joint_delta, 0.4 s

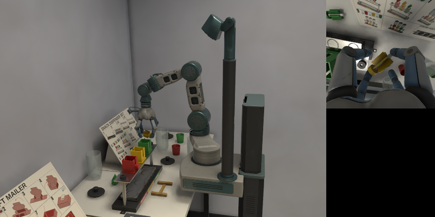R joints 67 -66 1 119 1 60 121, 434 -161 205, 1 -1 -100, -54 -84 0, 72, tips 0 -46 158, 47 0 159, 0 45 158, -46 0 158. Torso joints 583. Base. Camera -183 1470 851, 29 -92 -28, -96 -29 -4

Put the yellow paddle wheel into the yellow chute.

R419440412484493610540499t500501499i492500499m500500499r507500499 B500500500
